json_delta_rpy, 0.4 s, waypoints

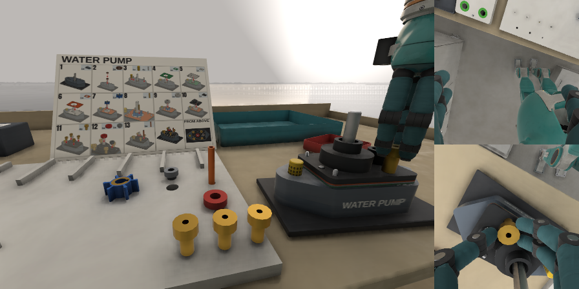R 281 -372 111, -1 -1 -100, -24 97 0, 21, tips 0 -19 145, 12 19 146, -12 19 146. L 343 276 398, 0 0 -100, 0 -100 0, 126, tips 0 75 145, 12 -74 147, -12 -74 147. Base. Head -29 18. Camera 189 -44 188, 83 -45 -31, -48 -88 0

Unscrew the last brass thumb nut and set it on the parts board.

{"right": {"position": {"x": -1.6, "y": 0.1, "z": 0.3}, "rotation": {"roll": -0.2, "pitch": -0.4, "yaw": -42.2}, "grip": 0.16, "thumb": {"thumb_x": 0.0, "thumb_y": 0.1, "thumb_z": -0.1}, "index": {"index_x": 0.0, "index_y": -0.3, "index_z": -0.1}, "middle": {"middle_x": 0.0, "middle_y": -1.3, "middle_z": -0.3}}, "left": {"position": {"x": 0.3, "y": -0.2, "z": 0.0}}, "base": {"forward": -0.1, "left": 0.0, "turn_left": 0.0}, "head": {"pan": 0.2, "tilt": -0.1}}
